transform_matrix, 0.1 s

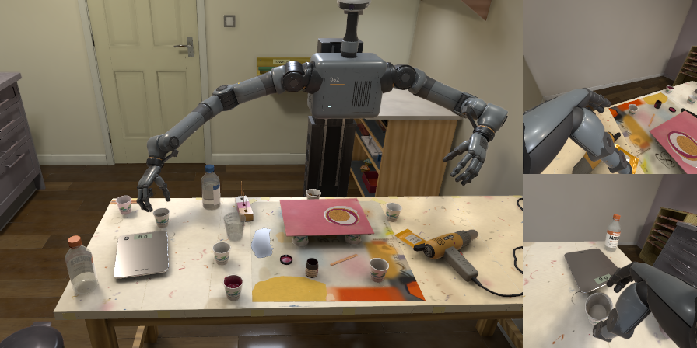R 412 -751 848, 28 31 -91, 73 -68 0, 70, tips 16 3 123, 27 90 125, 6 90 125, -13 40 66. L 558 245 1054, -10 -61 -79, -99 16 0, 96, tips 17 13 122, 29 -106 123, 6 -107 125, -18 -107 121. Base. Camera 1731 -465 1683, -88 6 -48, 6 100 1
right matrix: 0.618 0.734 0.284 0.412 0.664 -0.680 0.312 -0.751 0.421 -0.004 -0.907 0.848; gripper: 0.070; thumb: 0.016 0.003 0.123; index: 0.027 0.090 0.125; middle: 0.006 0.090 0.125; ring: -0.013 0.040 0.066
left matrix: -0.123 -0.987 -0.102 0.558 -0.777 0.160 -0.609 0.245 0.617 0.005 -0.787 1.054; gripper: 0.096; thumb: 0.017 0.013 0.122; index: 0.029 -0.106 0.123; middle: 0.006 -0.107 0.125; ring: -0.018 -0.107 0.121
base: 0.000 0.000 0.000

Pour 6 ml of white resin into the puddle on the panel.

right matrix: 0.618 0.733 0.284 0.424 0.664 -0.680 0.311 -0.746 0.421 -0.004 -0.907 0.829
left matrix: -0.123 -0.987 -0.103 0.558 -0.777 0.160 -0.609 0.245 0.617 0.005 -0.787 1.054
